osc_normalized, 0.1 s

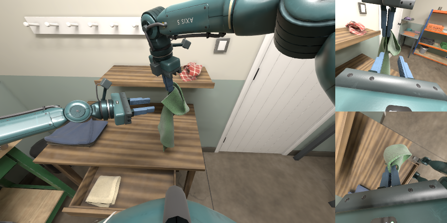R 537 20 1199, 14 -17 -98, -76 -65 1, 4. L 471 91 1162, 47 -86 -19, -88 -45 -11, 39. Base. Head 3 40. Camera 114 4 1435, 76 4 -64, 5 -100 0

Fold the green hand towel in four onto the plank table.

[0.000, 0.000, 0.000, 0.000, 0.000, 0.000, 0.99, 0.027, -0.019, -0.009, -0.011, -0.039, -0.042, 0.35, 0.000, 0.000, 0.000, 0.000, 0.000]
